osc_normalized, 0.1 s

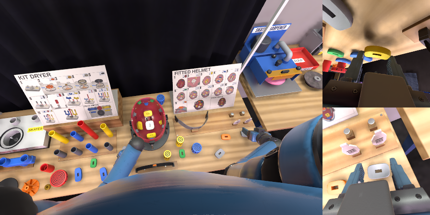R 355 -583 63, 63 -12 -77, -19 -98 0, 59. L 248 198 44, -31 55 -78, -86 -51 -1, 53. Base. Head -8 61. Camera 95 -9 964, 48 -7 -88, -14 -99 0

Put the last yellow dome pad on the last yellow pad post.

[0.000, 0.000, 0.000, 0.000, 0.000, 0.000, -0.25, 0.088, -0.067, 0.082, -0.049, -0.074, -0.023, 0.08, 0.000, 0.000, 0.000, 0.000, 0.000]
